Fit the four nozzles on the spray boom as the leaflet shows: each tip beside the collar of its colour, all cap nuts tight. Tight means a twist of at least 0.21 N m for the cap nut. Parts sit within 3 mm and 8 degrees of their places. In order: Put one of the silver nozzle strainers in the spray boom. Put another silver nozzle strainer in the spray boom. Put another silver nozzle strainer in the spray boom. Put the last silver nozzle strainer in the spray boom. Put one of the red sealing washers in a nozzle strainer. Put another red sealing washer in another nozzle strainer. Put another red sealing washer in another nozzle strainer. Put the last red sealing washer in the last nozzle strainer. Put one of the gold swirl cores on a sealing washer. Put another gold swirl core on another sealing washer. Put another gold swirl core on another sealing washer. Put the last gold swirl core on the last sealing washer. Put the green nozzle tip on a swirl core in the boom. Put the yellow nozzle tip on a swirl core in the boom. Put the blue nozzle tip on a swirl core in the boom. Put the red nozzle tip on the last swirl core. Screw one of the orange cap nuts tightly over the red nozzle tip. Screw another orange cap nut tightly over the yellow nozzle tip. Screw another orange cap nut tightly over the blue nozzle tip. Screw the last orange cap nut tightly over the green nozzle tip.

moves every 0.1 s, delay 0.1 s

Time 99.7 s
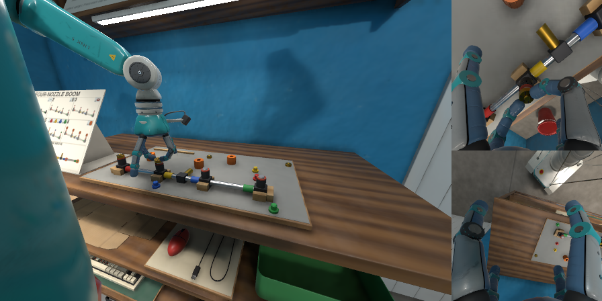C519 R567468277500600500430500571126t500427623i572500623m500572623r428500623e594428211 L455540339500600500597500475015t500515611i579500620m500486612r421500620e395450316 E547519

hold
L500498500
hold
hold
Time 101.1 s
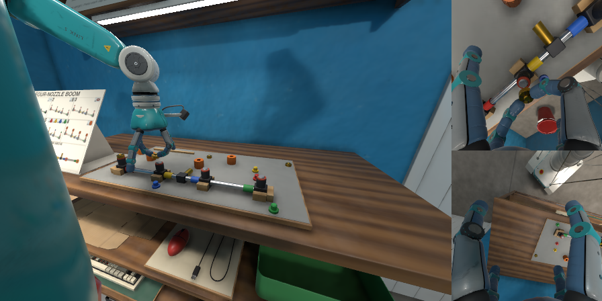C519 R567468277500600500430500571126t500427623i572500623m500572623r428500623e594428211 L454537337500600500597500475015t500515611i579500620m500486612r421500620e394449314 E547519

L500501502
L500503503
L501503503
L501503503
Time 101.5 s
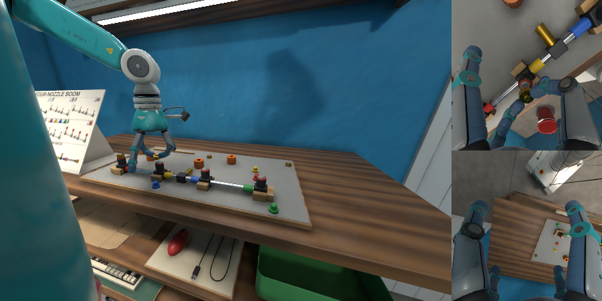C519 R567468277500600500430500571126t500427623i572500623m500572623r428500623e594428211 L454538339500600500597500475015t500515611i579500620m500486611r421500620e395449315 E547519

L500504501
L500504500
L500503499
L499502499
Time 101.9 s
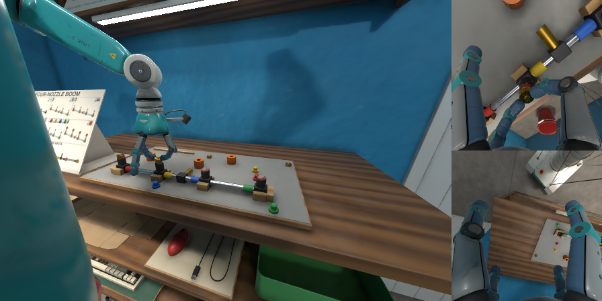C519 R567468277500600500430500571126t500427623i572500623m500572623r428500623e594428211 L455540339500600500597500475015t500515611i579500620m500486611r421500620e395450316 E547519

L499502499
L500502500
L500502500
L500499500
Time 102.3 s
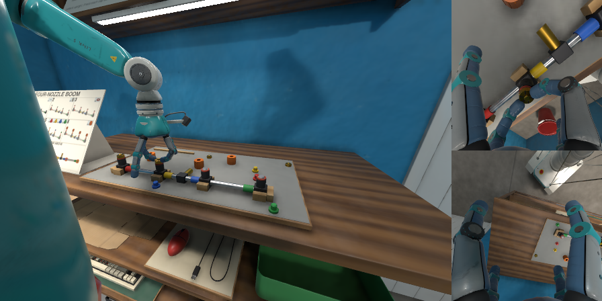C519 R567468277500600500430500571126t500427623i572500623m500572623r428500623e594428211 L455541339500600500597500475015t500515610i579500620m500486611r421500620e396451317 E547519

hold
hold
hold
hold
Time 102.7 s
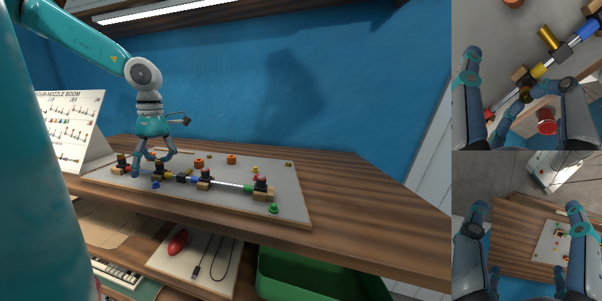C519 R567468277500600500430500571126t500427623i572500623m500572623r428500623e594428211 L455541339500600500597500475015t500515610i579500620m500486611r421500620e396451317 E547519

hold
Lt500497499
Lt500499499m500503498
Lt500501500m500499500
Lt500502500m500498500
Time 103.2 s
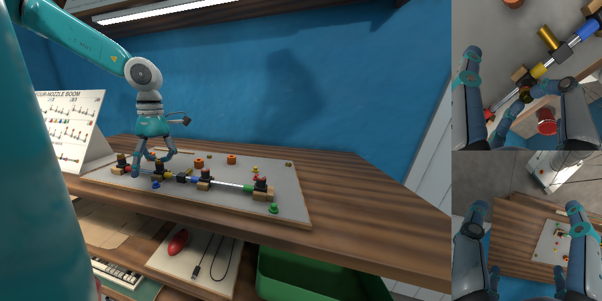C519 R567468277500600500430500571126t500427623i572500623m500572623r428500623e594428211 L455541339500600500597500475015t500515611i579500620m500486611r421500620e396451317 E547519

L499499499t500503500m500496500
Lt500504500m500496500
Lt500504500i506500497m500494500r494500497
Li511500493r489500493
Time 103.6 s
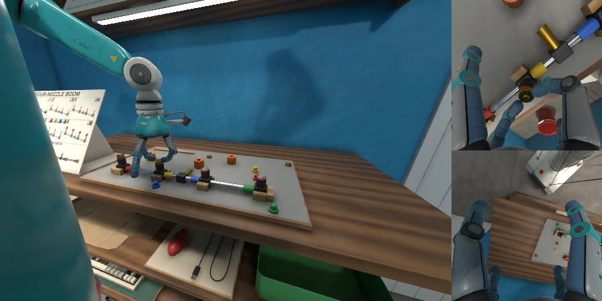C519 R567468277500600500430500571126t500427623i572500623m500572623r428500623e594428211 L455541339500600500597500475021t500518611i579500620m500483611r421500620e396451317 E547519

Li511500493r487500491
Li511500492r489500492
Li508500494r492500494
L501495501500501500500r495500496
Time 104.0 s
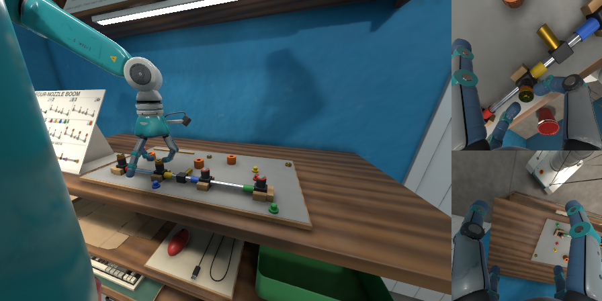C519 R567468277500600500430500571126t500427623i572500623m500572623r428500623e594428211 L455541339500600500597500475028t500521611i591500613m500479611r409500613e396451317 E547519

L503488504500503500500i503500497
L508486511500505500500r498500499
L515490520500507500500
L521495528500508500500i503500497
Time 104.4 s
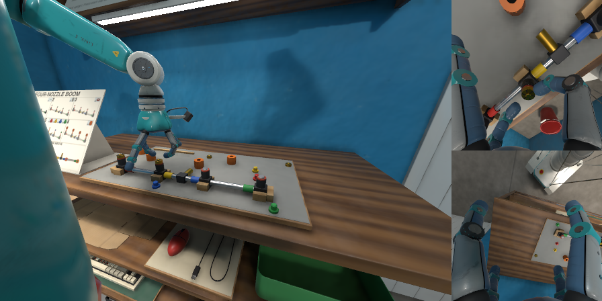C519 R567468277500600500430500571126t500427623i572500623m500572623r428500623e594428211 L456538341500600500596500471029t500521611i594500610m500479611r404500609e396451317 E547519

L525498533500508500500i503500497
L526499534500507500500
L527499535501507500500
L527499536501508500500
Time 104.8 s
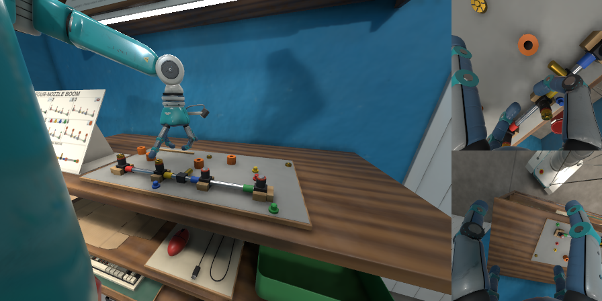C519 R567468277500600500430500571126t500427623i572500623m500572623r428500623e594428211 L466537355500600499592500460029t500521611i594500611m500479611r404500608e404458327 E547519

L526500535501508500500
L526503534500508500500
L526508534501508500500e534517517
L521514527501507500500
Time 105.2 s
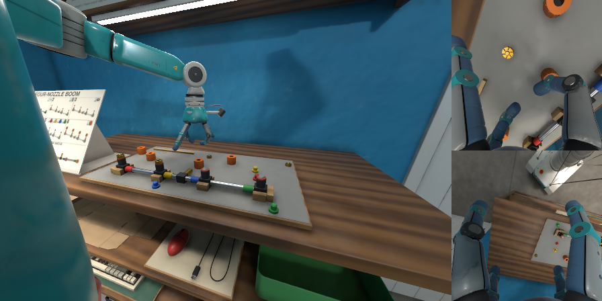C519 R567468277500600500430500571126t500427623i572500623m500572623r428500623e594428211 L478537371500600499586499450029t500521611i594500611m500479611r404500609e416466336 E547519

L513518518501505500500
L505515509501503500500
L501506503
hold
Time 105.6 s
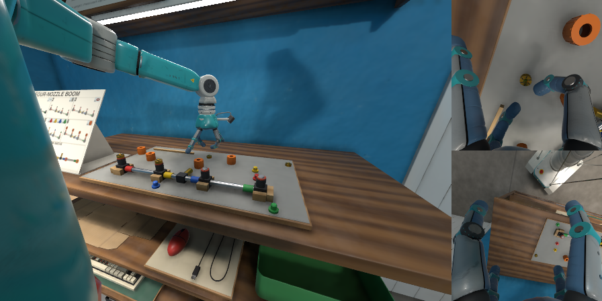C519 R567468277500600500430500571126t500427623i572500623m500572623r428500623e594428211 L484544379500600500582500443029t500521611i594500611m500479611r404500609e425472340 E547519

L500499499500500500500
L499499499
hold
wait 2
L500498499
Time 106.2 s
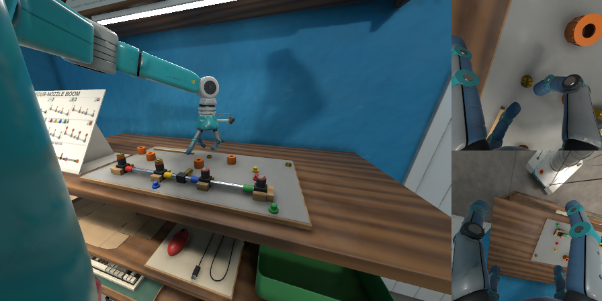C519 R567468277500600500430500571126t500427623i572500623m500572623r428500623e594428211 L484545380500600500582500443029t500521611i594500611m500479611r404500609e426472340 E547519

hold
L499498499
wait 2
L501507500
L501514500
L501517500
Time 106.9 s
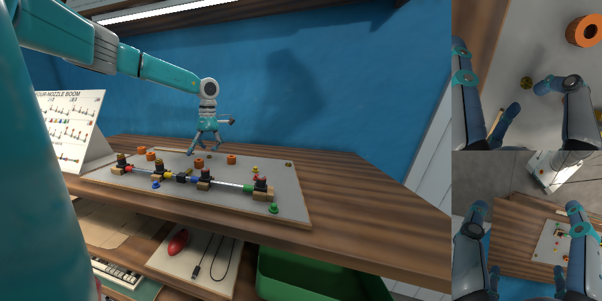C519 R567468277500600500430500571126t500427623i572500623m500572623r428500623e594428211 L485547380500600500582500443029t500521611i594500611m500479611r404500609e426473340 E547519

L500516500
L499512499
L499508499
L500503500
